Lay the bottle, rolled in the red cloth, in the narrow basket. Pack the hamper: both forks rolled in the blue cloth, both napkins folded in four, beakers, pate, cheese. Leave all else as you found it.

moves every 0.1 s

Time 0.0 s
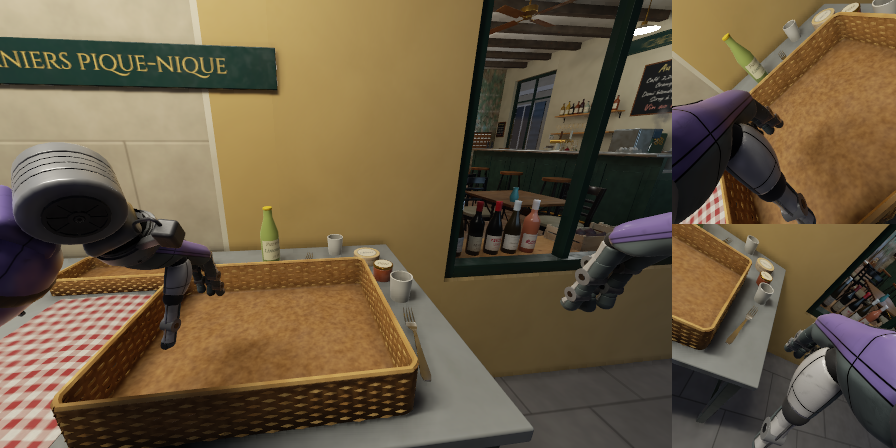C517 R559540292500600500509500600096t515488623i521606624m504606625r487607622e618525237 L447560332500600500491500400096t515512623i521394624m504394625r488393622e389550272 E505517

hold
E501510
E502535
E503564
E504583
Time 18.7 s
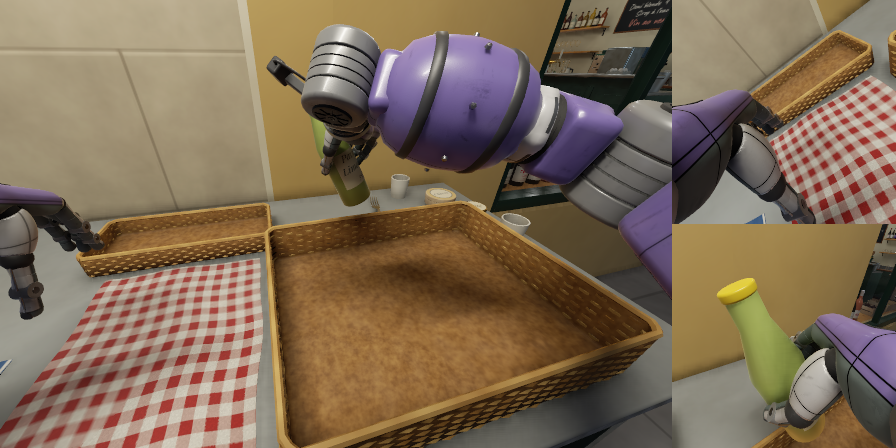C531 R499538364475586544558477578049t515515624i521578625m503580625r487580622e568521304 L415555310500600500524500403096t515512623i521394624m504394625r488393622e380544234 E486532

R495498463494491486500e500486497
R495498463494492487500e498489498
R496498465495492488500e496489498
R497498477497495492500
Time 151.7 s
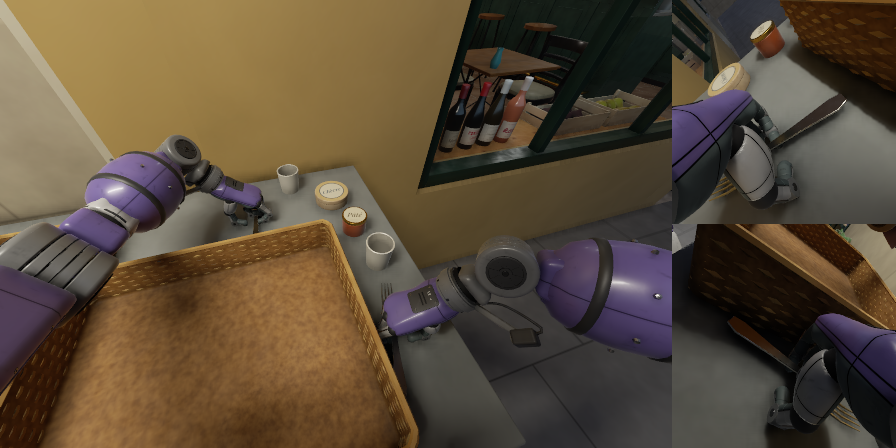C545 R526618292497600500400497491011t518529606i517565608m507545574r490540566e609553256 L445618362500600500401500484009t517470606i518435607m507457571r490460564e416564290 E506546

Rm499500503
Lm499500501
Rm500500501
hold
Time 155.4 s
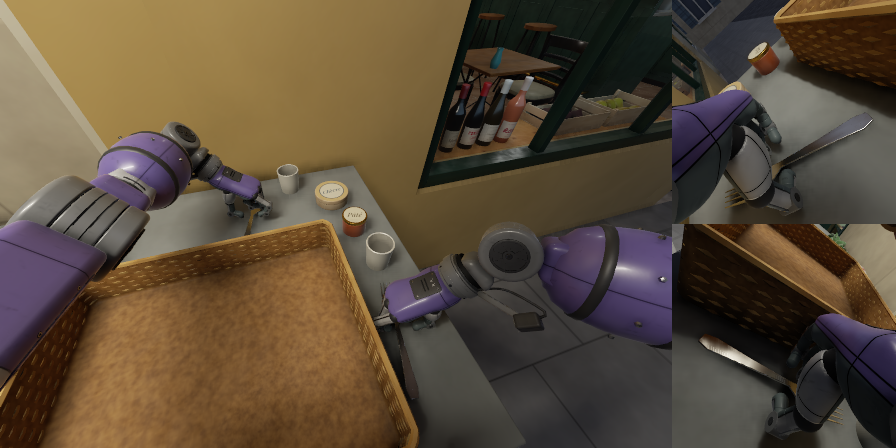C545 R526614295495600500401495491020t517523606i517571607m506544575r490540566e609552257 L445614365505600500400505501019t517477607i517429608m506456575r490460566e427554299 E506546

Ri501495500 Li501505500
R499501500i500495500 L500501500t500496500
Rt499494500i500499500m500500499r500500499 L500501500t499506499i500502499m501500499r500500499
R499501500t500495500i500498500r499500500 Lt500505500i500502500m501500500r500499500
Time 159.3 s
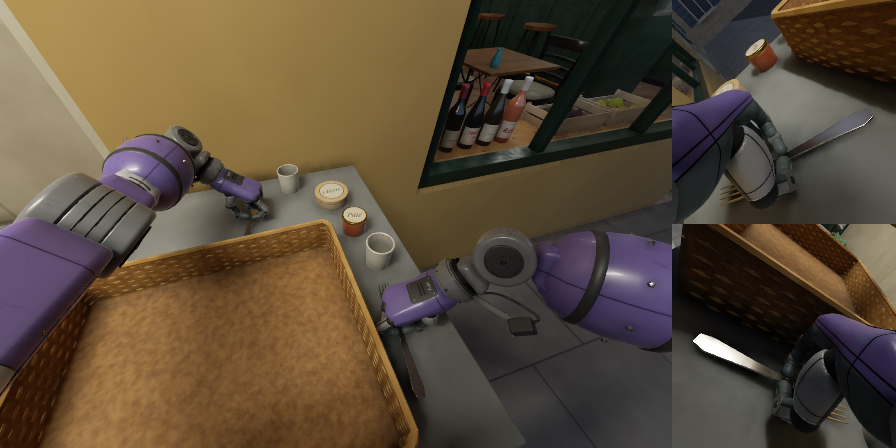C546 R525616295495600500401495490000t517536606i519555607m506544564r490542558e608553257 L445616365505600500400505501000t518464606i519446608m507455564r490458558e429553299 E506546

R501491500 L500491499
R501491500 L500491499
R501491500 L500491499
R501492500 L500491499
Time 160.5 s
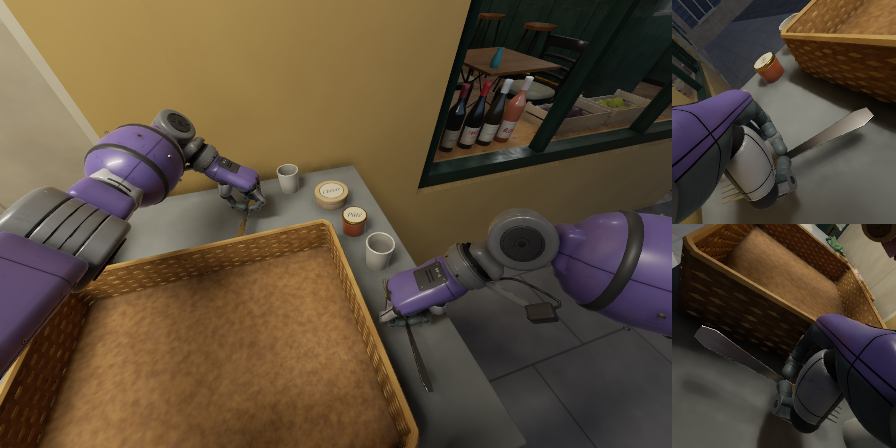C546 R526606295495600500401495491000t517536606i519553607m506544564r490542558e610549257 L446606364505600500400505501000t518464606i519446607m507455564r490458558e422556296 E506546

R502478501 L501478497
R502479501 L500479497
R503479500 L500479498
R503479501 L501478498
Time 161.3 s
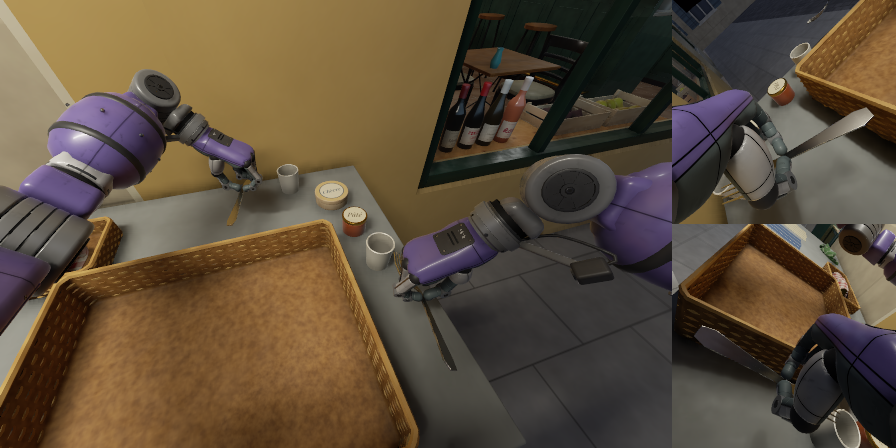C545 R529589298495600500401495490000t517536606i519553607m506544564r490542558e612542256 L448589360505600500400505500000t518464606i519446607m507455564r490458558e414553293 E506546

R509489513 L511488488
R509489514 L512489487
R510490515 L513490487
R510490515e499492504 L513491487t500496499i501504498
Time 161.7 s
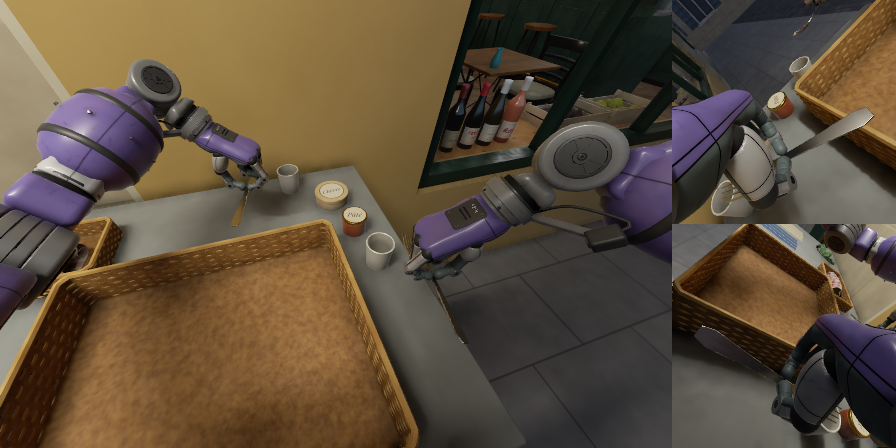C545 R534585304495600500401495491000t517536606i519553607m506544564r490542558e612541258 L454585355505600500400505500000t518464606i519446607m507455564r490458558e410555290 E506546

R510490515e498492505 L513491486
R509491514 L511490487
R505494509 L507493492
hold
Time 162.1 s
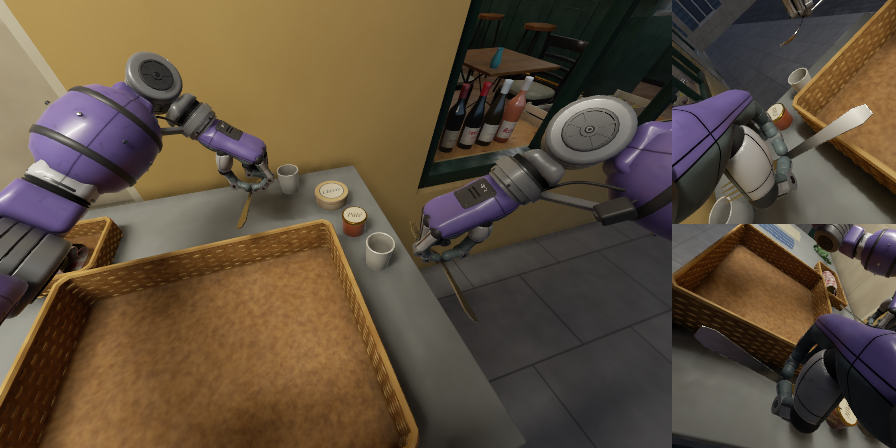C545 R537582309495600500401495490000t517536606i519553607m506544564r490542558e611539259 L457581350505600500400505501000t518464607i519447607m507455564r490458558e408556289 E506546

R500500500500501500500
hold
hold
hold
B500501500
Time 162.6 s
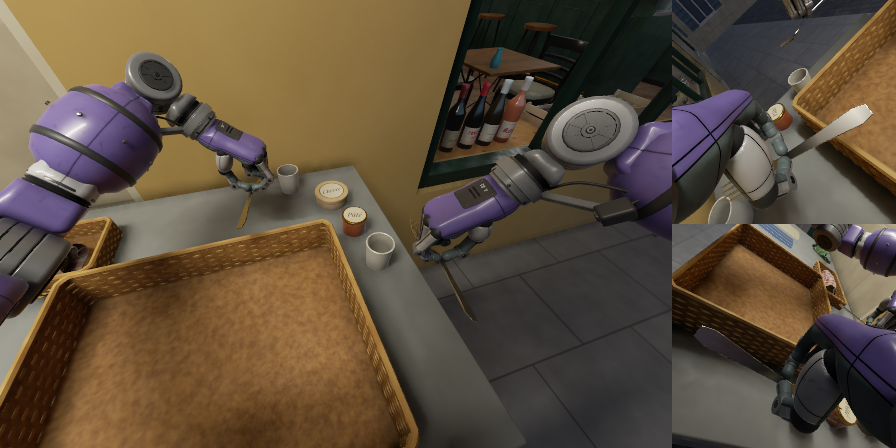C546 R537582308495600500401495491000t517536606i519553607m506544564r490542558e611539259 L457582350505600500400505501000t518464607i519447607m507455564r490458558e408556289 E506546

B499503501
L500500500 B498504501
B497506502
B496508502
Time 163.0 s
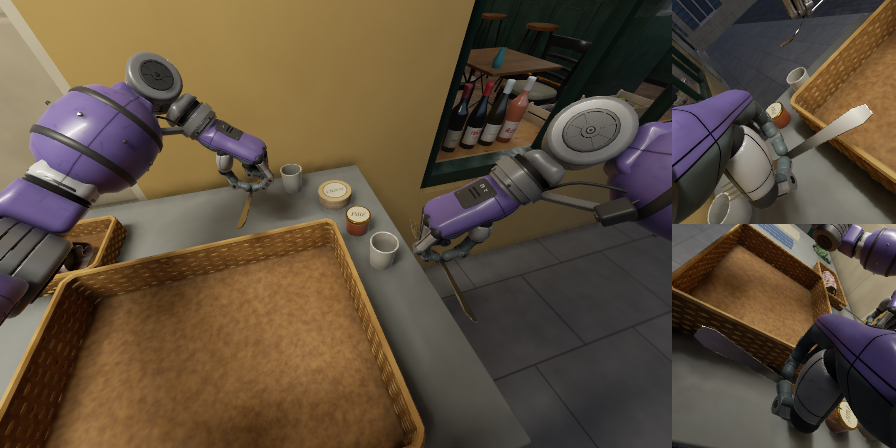C546 R536582308495600500401495491000t517536606i519553607m506544564r490542558e611539259 L457582350505600500400505501000t518464607i519447607m507455564r490458558e408556289 E506546

B495510503
B495512503
Lt500495497i500502499 B494514504
B493516504
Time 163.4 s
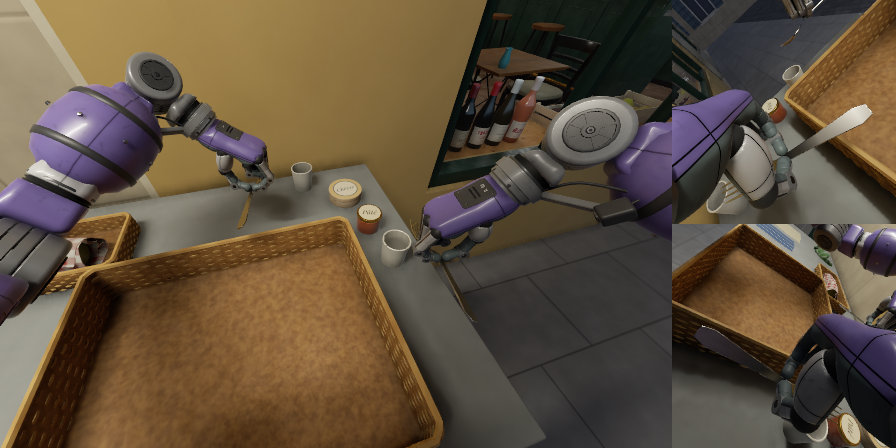C546 R537582308495600499401495491000t517536606i519553607m506544564r490542558e612539259 L457582350505600500400505501000t518464607i519447607m507455564r490458558e409556289 E506546

B493517505
L500500500 B492519505
B491520506
B490522506
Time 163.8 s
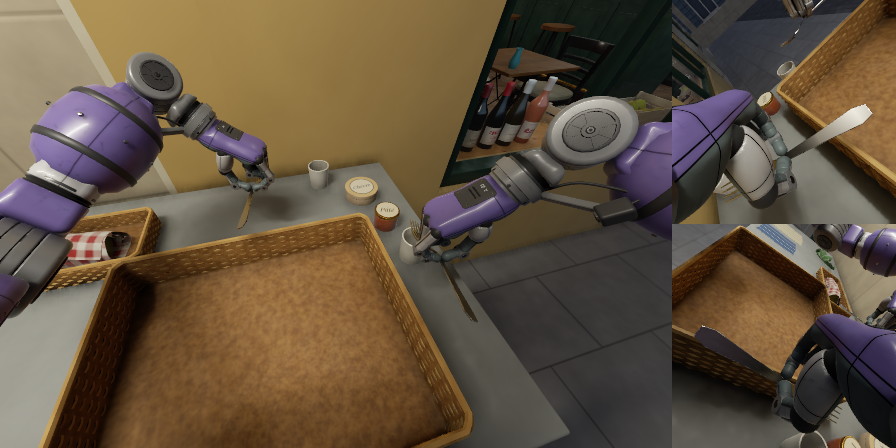C546 R537582308495600499401495491000t517536606i519553607m506544564r490542558e612539259 L457582350505600500400505501000t518464606i519447607m507455564r490458558e409556289 E506546

B490523506
B489525507
B488526508
B488528508
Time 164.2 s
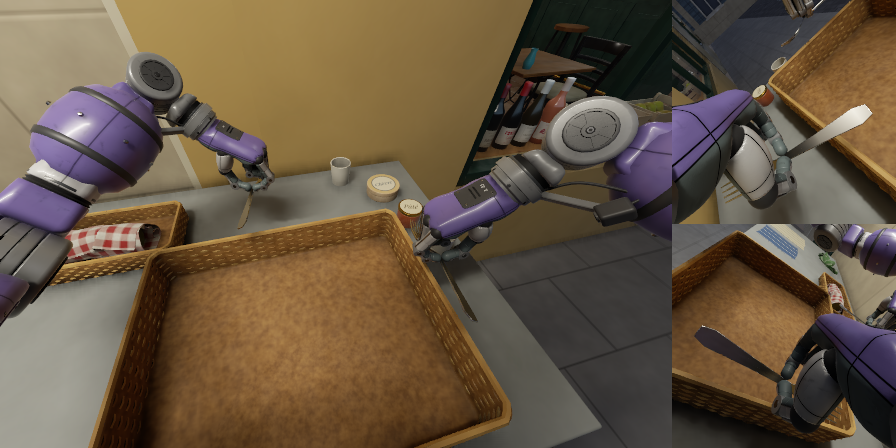C546 R536582308495600499401495491000t517536606i519553607m506544564r490542558e611539259 L457582350505600500400505501000t518464606i519447607m507455564r490458558e408556288 E506546

B487529508
B487530508
B486531508
Rt500504497i500498500 B486532509
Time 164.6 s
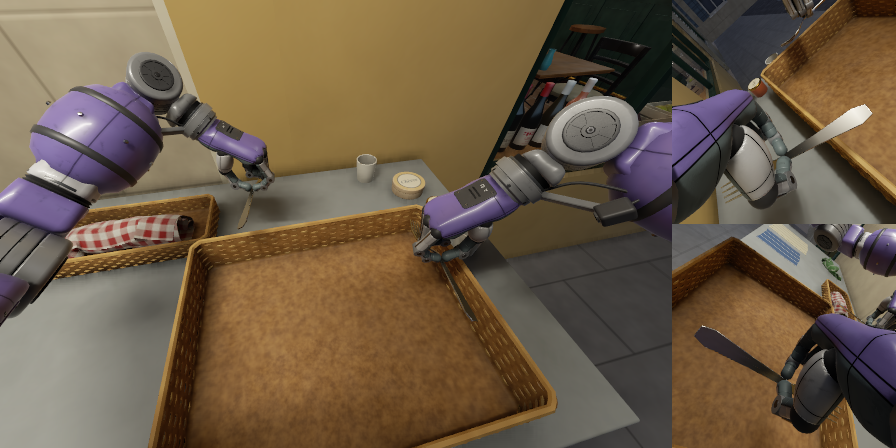C546 R537582308495600499400495491000t517536606i519553607m506544564r490542558e613539259 L457582350505600500400505501000t518464606i519447607m507455564r490458558e410556289 E506546

B485534509
B484536510
B484536510
B484536510
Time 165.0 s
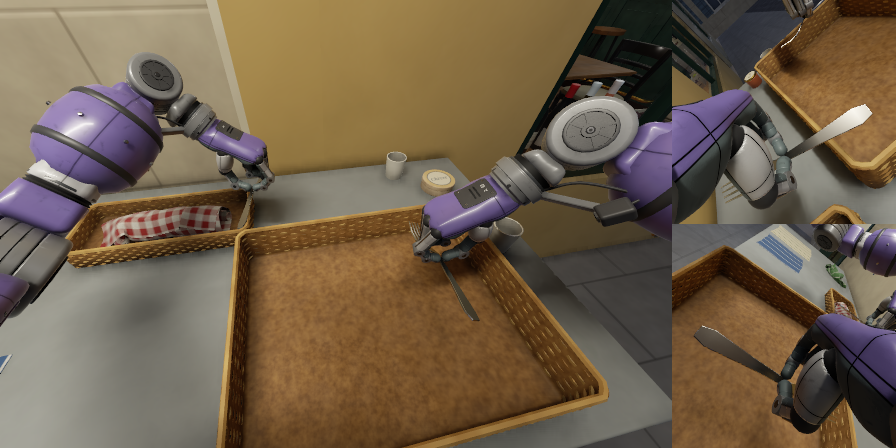C545 R537582308495600500400495491000t517536606i519554608m506544564r490542558e613539259 L458582351505600500400505501000t518464606i519447607m507455564r490458558e411556290 E506546

B483537510
B483539511
B483539511
B482540511
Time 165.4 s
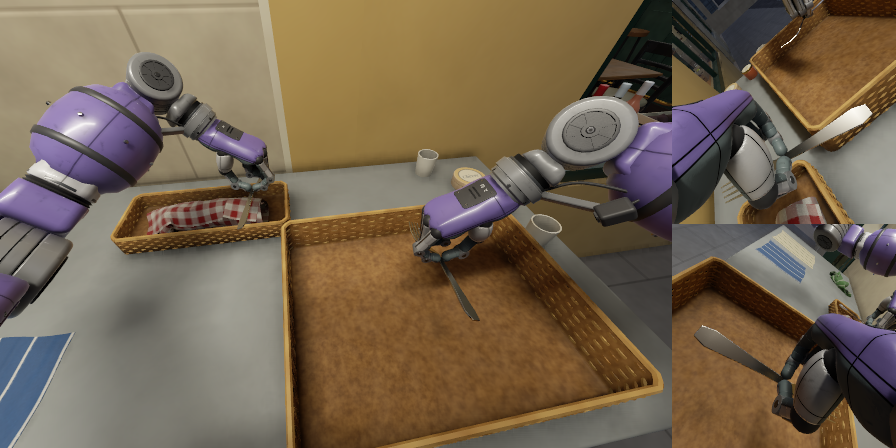C546 R537582308495600499400495491000t517536606i519554608m506544564r490542558e613539259 L458582350505600500400505501000t518464606i519447607m507455564r490458558e411556290 E506546

B482540511
B482540511
B482540511
Li500502500 B481541512
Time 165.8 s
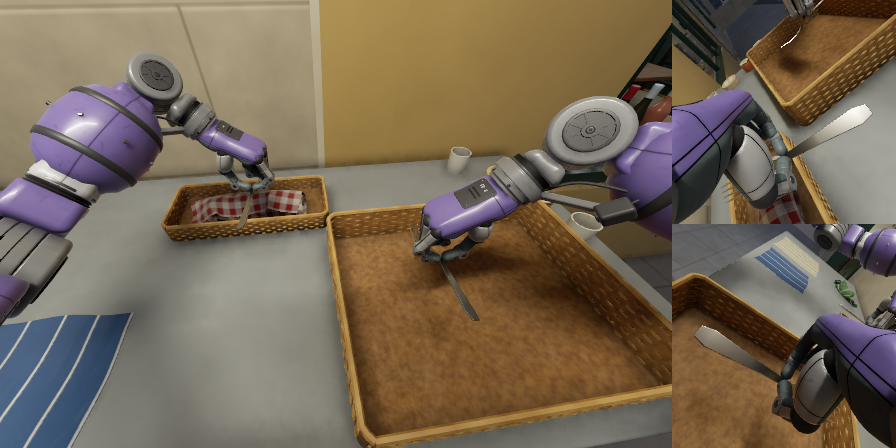C546 R537582308495600499400495491000t517536606i519554608m506544564r490542558e613539259 L457582350505600500400505501000t518464606i519447607m507455564r490458558e411556290 E506546

B482541512
B482541511
B482540511
B481541511
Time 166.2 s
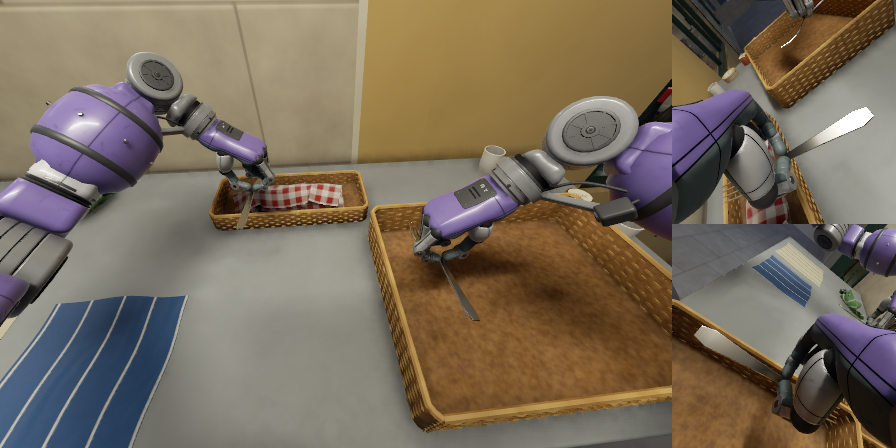C546 R537582308495600499400495491000t517536606i519554608m506544564r490542558e613539259 L457582350505600500400505501000t517464606i519447608m507455564r490458558e411556290 E506546

B482541511
B482541511
R500500501 B482541512
B482540512
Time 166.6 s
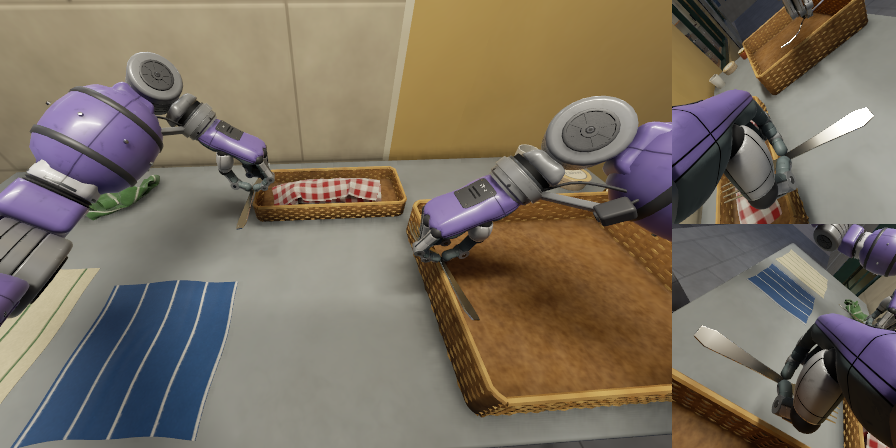C546 R537582309495600499400495491000t517536606i519554608m506544564r490542558e613539259 L457582350505600500400505501000t517464606i519447608m507455564r490458558e411556290 E506546

Rt501504498i501497498 B483538511
B483538510
B483538510
B483538510
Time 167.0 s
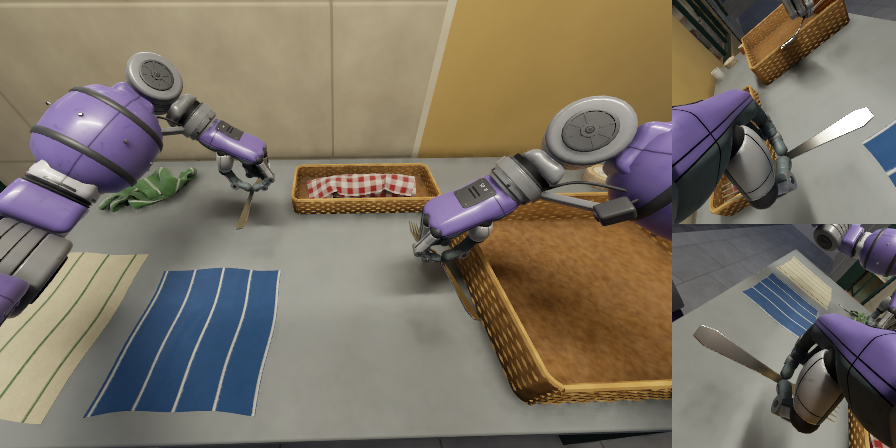C546 R537582309495600499401495491000t518536606i519553607m506544564r490542558e613539259 L457582350505600500400505501000t517464606i519447608m507455564r490458558e411556290 E506546

B484536510
B484535510
B485534510
B486533509
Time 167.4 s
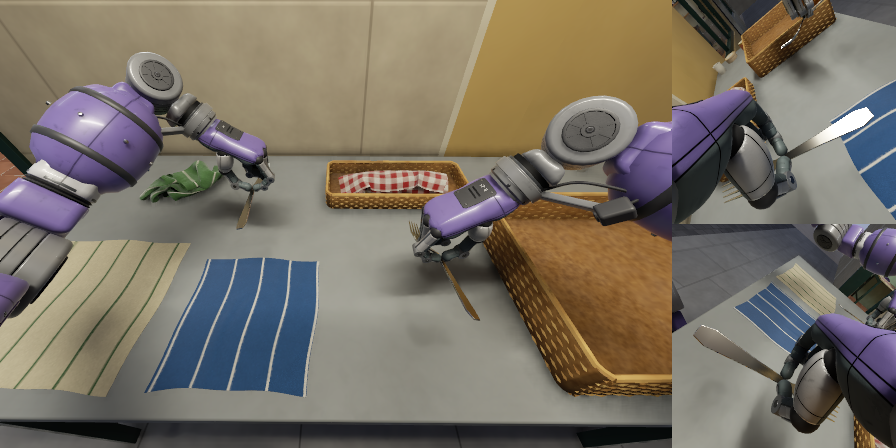C545 R537582309495600500400495491000t518536606i519553607m506544564r490542558e611539259 L457582350505600500400505501000t517464606i519447608m507455564r490458558e408556289 E506546

B486532509
B486531508
B486530508
B487528508
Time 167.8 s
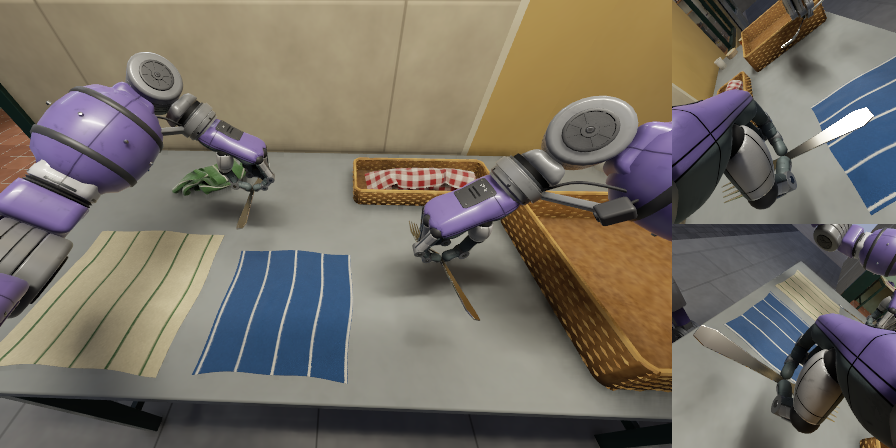C545 R537582309495600500400495491000t518536606i519553607m506544564r490542558e613539259 L458582350505600500400505501000t517464606i519447608m507455564r490458558e410556290 E506546

B488527508
B489526507
B490524506
B490522506
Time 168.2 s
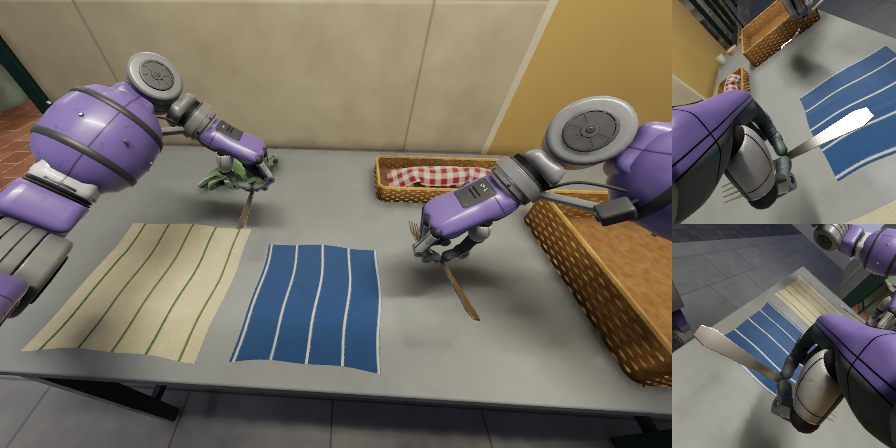C546 R537582309495600500400495491000t518536606i519553607m506544564r490542558e612539259 L458582350505600500400505501000t517464606i519447608m507455564r490458558e410556289 E506546

B491521506
B491519506
B492517505
B493516504
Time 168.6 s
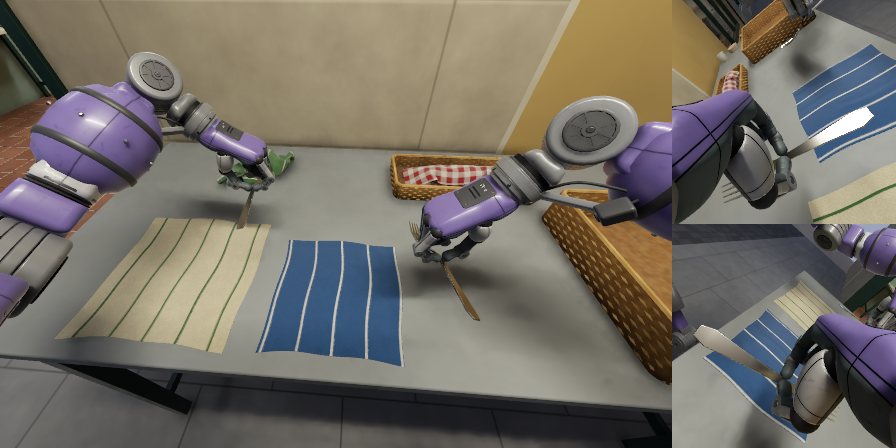C545 R537582309495600500400495491000t518536606i519553607m506544564r490542558e612539259 L458582351505600500400505501000t517464606i519447608m507455564r490458558e409556289 E506546

B494515504
B495513504
B495511503
B496509502
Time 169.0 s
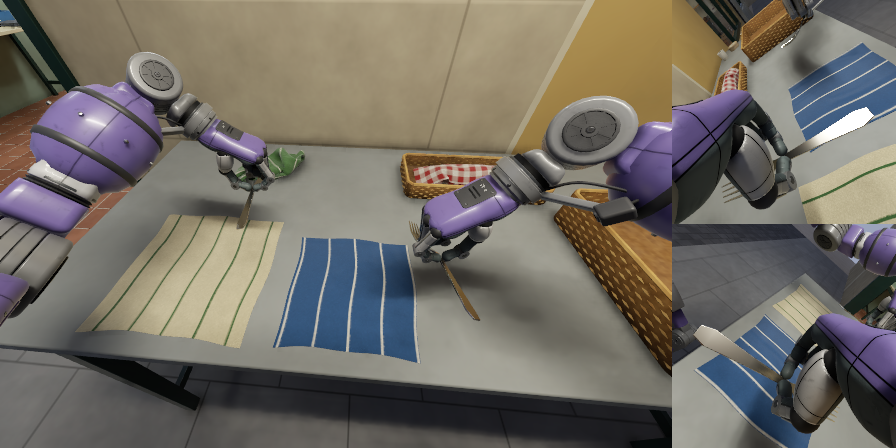C546 R537582309495600500400495491000t518536606i519553607m506544564r490542558e611539259 L458582350505600500400505501000t517464606i519447608m507455564r490458558e408556289 E506546

B497507502
B498505501
B499503501
hold
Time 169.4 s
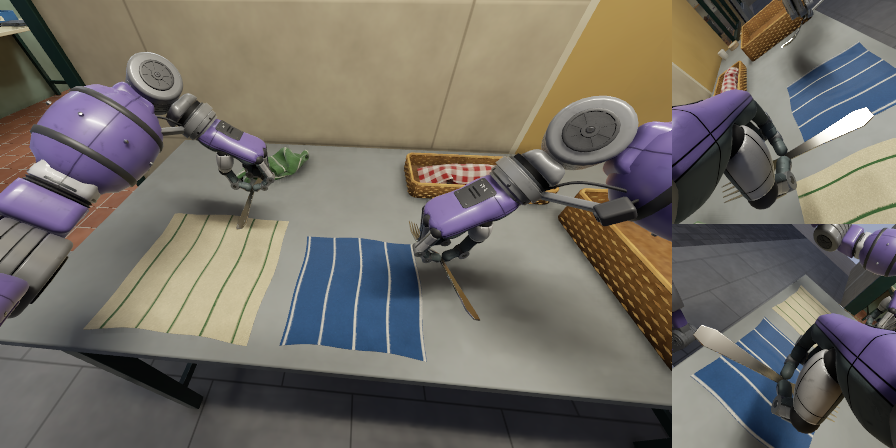C545 R537582309495600500400495491000t518536606i519553607m506544564r490542558e611539259 L458582350505600500400505501000t517464606i519447608m507455564r490458558e408556289 E506546

hold
hold
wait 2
E497502
E486507
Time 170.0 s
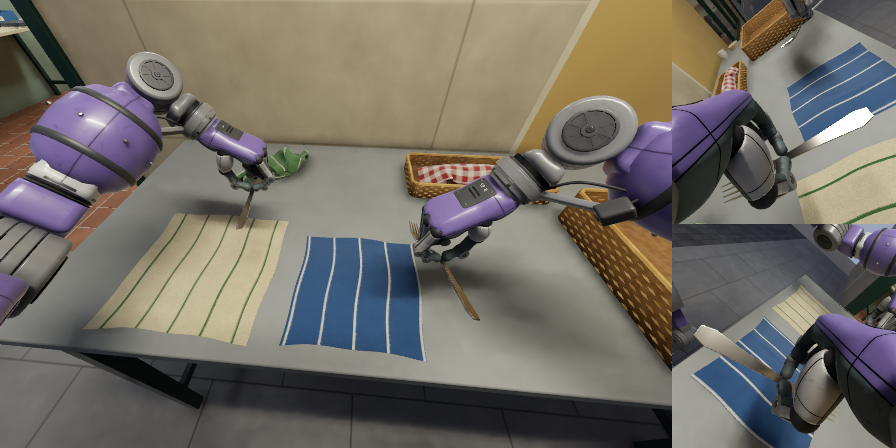C546 R536582309495600500401495491000t518536606i519553607m506544564r490542558e611539260 L457582350505600500400505500000t517464606i519447608m507455564r490458558e408556288 E506546

E476512
E476512
hold
hold
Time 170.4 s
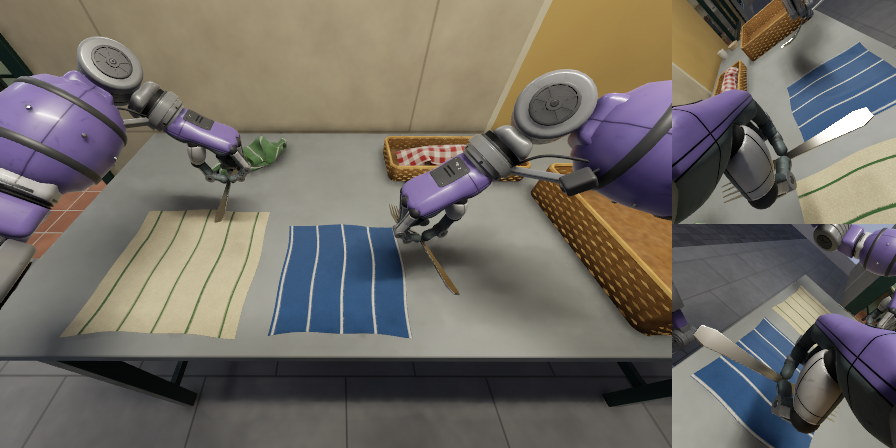C548 R529581312495600499402495482000t518536606i519553607m506544564r490542558e608538270 L446581347505600501401505491000t517464606i519447608m507455564r490458558e403555281 E501548

hold
hold
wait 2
R499500500500501500500
R497502500500507499500 L499501497500503500500
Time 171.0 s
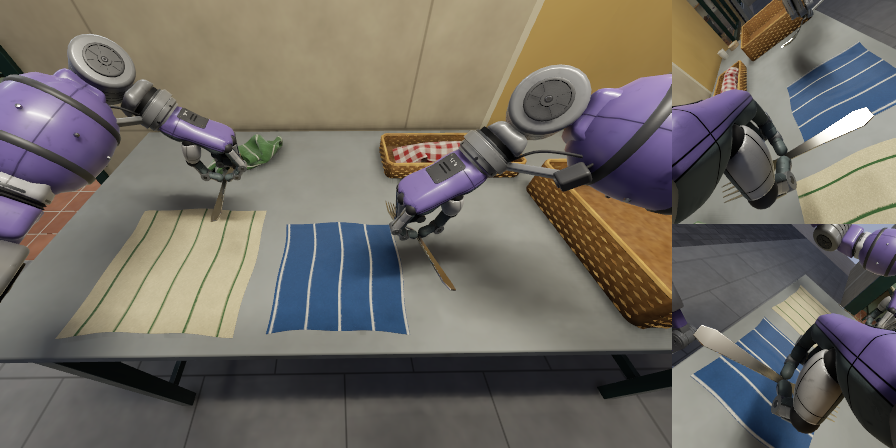C548 R528581313495600499402495482000t518536606i519553607m506544564r490542558e607538271 L446581346505600501401505491000t517464606i519447608m507455564r490458558e403555280 E500549

R494505499500513499500 L498503494501505501500
R492506499500516499500 L497504493501506501500
R491506499499516499500 L497504493501506501500
R492506499499516499500 L497503493501506501500
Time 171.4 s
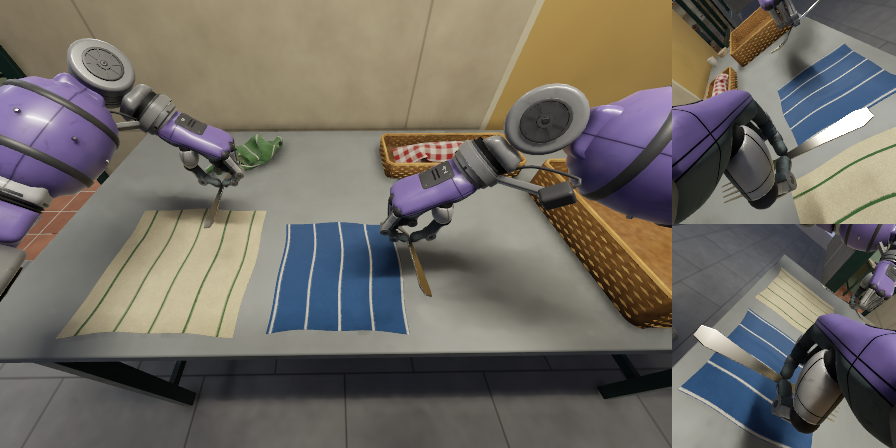C548 R525583312497600499400497503000t518536606i519553607m506544564r490542558e608538269 L444582344504600502400504499000t517464606i519447608m507455564r490458558e402556279 E500549

R492506499500516498500 L497503493501507501500
R492506499500517498500 L497504493501507500500
R492505499500516499500 L498504493501506500500
R492506500500517499500e500497501 L497504493501506501500
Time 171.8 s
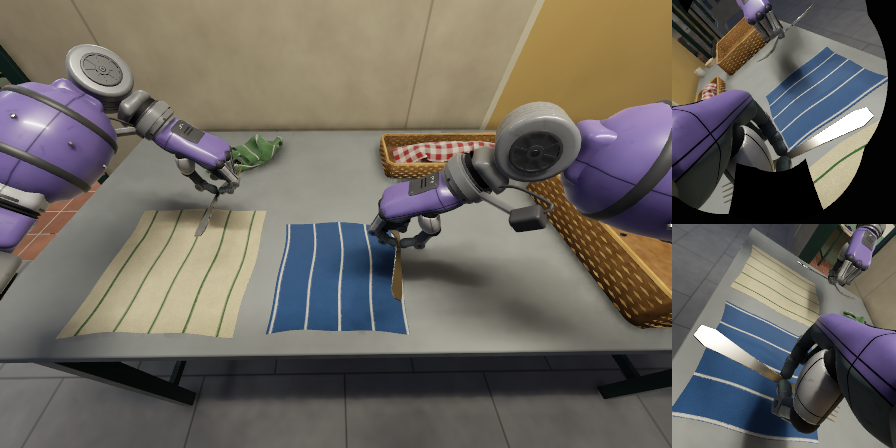C548 R522585312499600499403500525000t518536606i519553607m506544564r490542558e609538269 L443584341504600503400503508000t517464606i519447608m507455564r490458558e401557278 E500549

R492506499499517498500 L497503493500506501500
R492506499499516498500 L497504493500506501500
R492506500499516498500 L497504493501506501500
R492506499500517499500 L497503493501507501500
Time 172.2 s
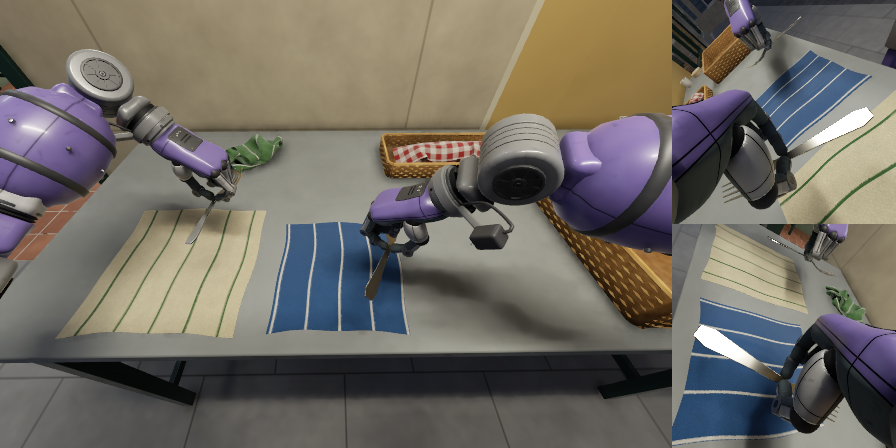C548 R519588312502600498413503550000t518536606i519553607m506544564r490542558e607537271 L442585338502600504402501518000t517464606i519447608m507455564r490458558e400557277 E500549

R492506499500517499500 L497503493501507501500
R492506499499517498500 L498504493501506500500
R492506500499516498500 L498504493501506500500
R492506500500516498500 L497503493501506501500
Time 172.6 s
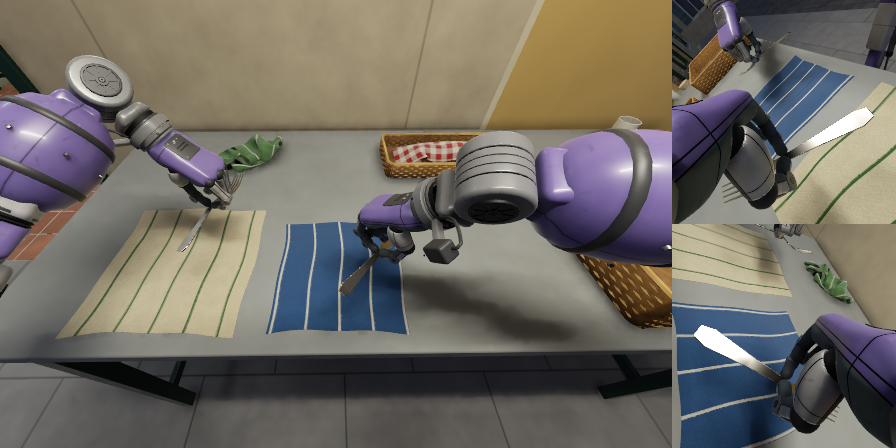C548 R515591312504600496429505570000t518536606i519553607m506544564r490542558e603540275 L441587335502600505404500527000t517464606i519447608m507455564r490458558e399558275 E500549

R492506499500516499500 L497503492501506501500
R492505499500516499500e487504512 L497504493501506501500
R492505499500517498500e484504514 L497504493500507501500
R492506500500517498500e481505515 L497504493500507501500
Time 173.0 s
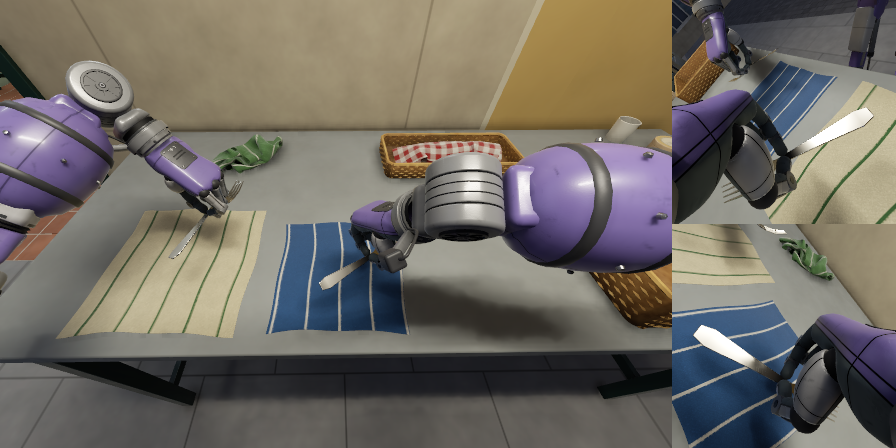C548 R512594311505600495448506585000t518536606i520553607m506544564r490542558e598542280 L439589332501600506407498536000t517464606i519447608m507455564r490458558e398558274 E500549

R492507500499517498500 L497504493501506501500
R492506499499516498500 L497504493501506501500
R492505499500516499500 L497503493501506501500
R492506500500516499500 L497503493501506500500e495497496
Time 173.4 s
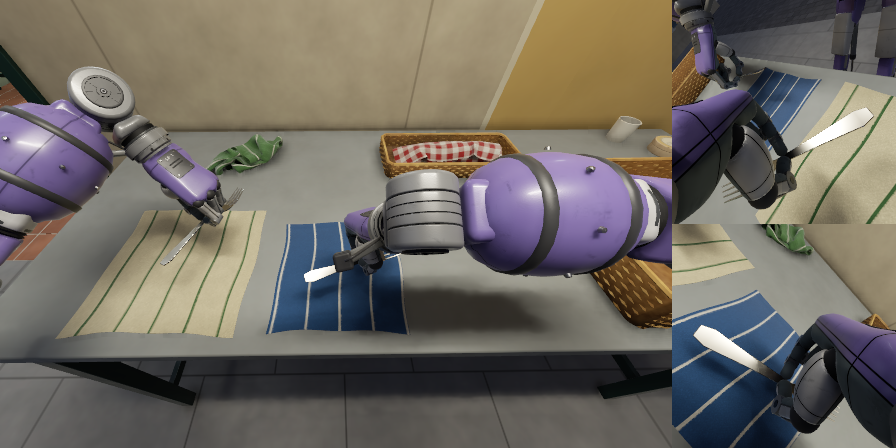C548 R508596311505600493471508595000t518536606i520553607m506544564r490542558e589546286 L438590329500600508411497545000t517464606i519447608m507455564r490458558e397559273 E500549

R492506500500516498500 L497504493501506500500e494495496
R492506499499516498500 L497503493501506501500e495496497
R492507499499516498500 L498504493501506501500e495496497
R493507500500517498500 L498503494501507501500
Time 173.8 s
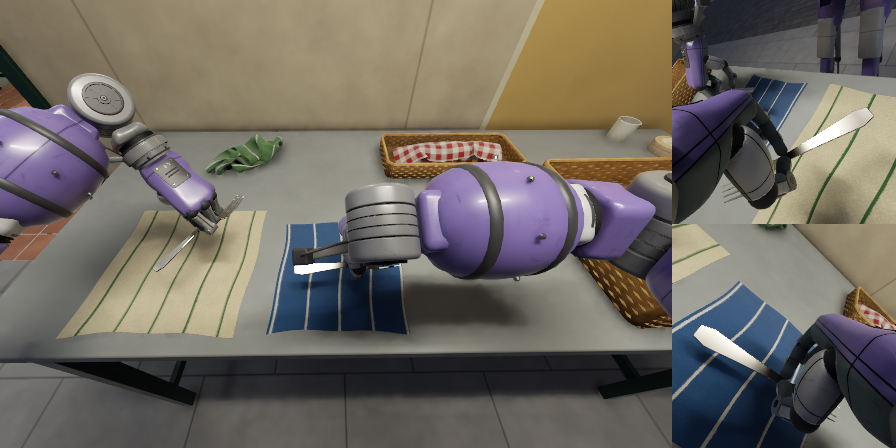C548 R505599311506599491495510599000t518536606i520553607m506544564r490542558e580549291 L437592326500600509415495553000t517464606i519447608m507455564r490458558e394557271 E500549

R493507500500515498500 L498502495500506500500
R494509500500509499500 L498502496500503500500
R494511500 L499502497
R495512499
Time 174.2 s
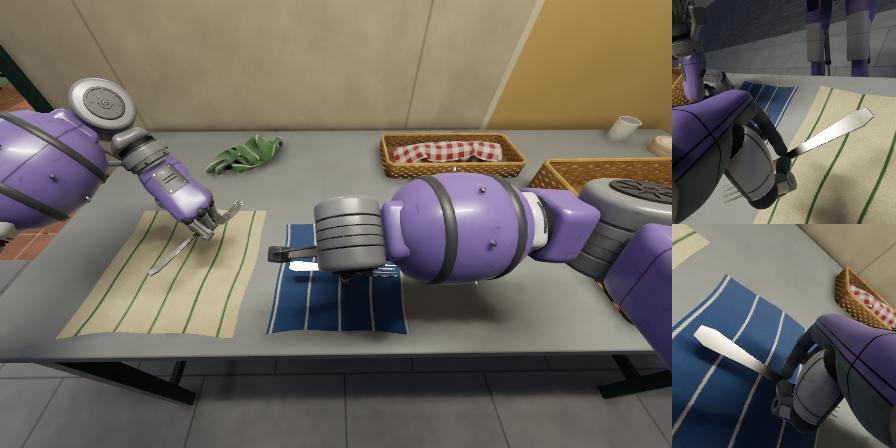C548 R502603311506599490510510599000t518536606i520553607m506544564r490542558e573553293 L436593324500600510418494557000t517464606i519447608m507455564r490458558e394557270 E500549

R496513499
R496514500
R496513500e495504500
R496512500e496503501
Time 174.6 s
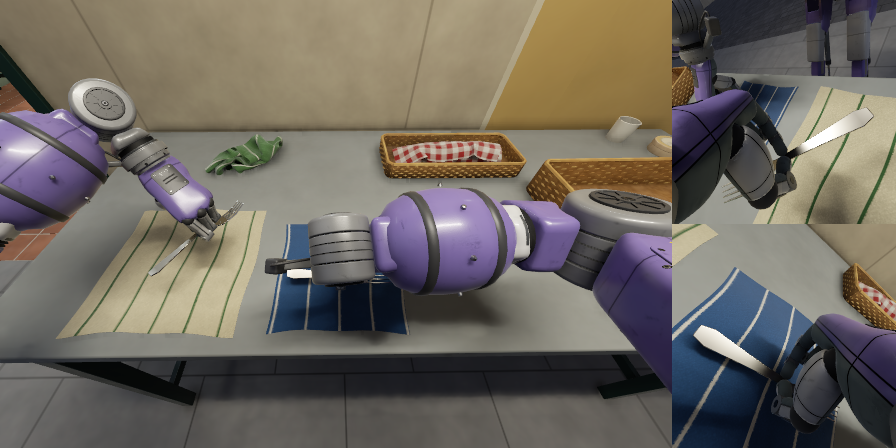C548 R501608311506599490510510599000t518536606i520553607m506544564r490542558e571556292 L436593324500600510418494557000t517464606i519447608m507455564r490458558e393557270 E500549

R497511500
R498510500
R498508500
R499506500
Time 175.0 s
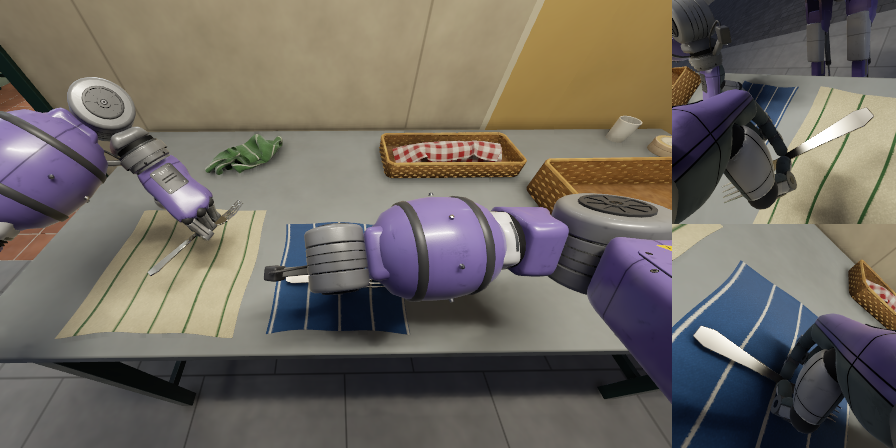C548 R499613311506599490509509599000t518536606i520553607m506544564r490542558e570558292 L436592324500600510418494557000t517464606i519447608m507455564r490458558e393557270 E500549

R500505500
R500505500
R500505500
R500505499
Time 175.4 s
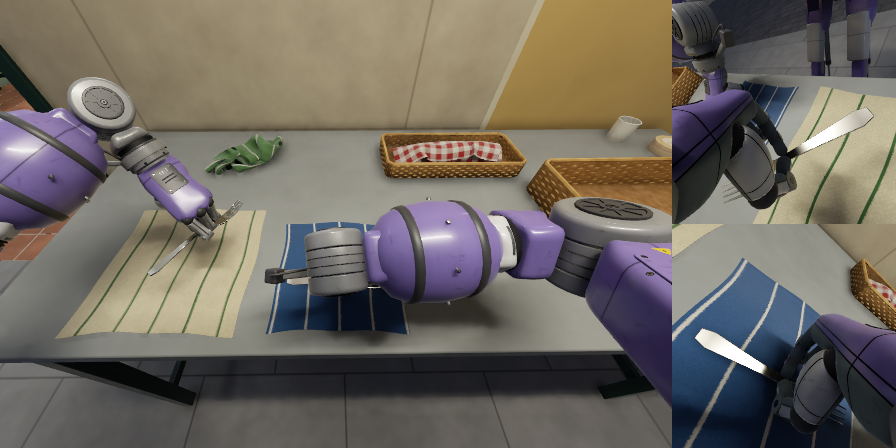C548 R499614311506599490509509599000t517536605i519554607m506544564r490542558e570559292 L436592324500600510418494557000t517464606i519447608m507455564r490458558e393557270 E500549

hold
hold
Rt500502500i500497499
R501502499t500501500i500499500
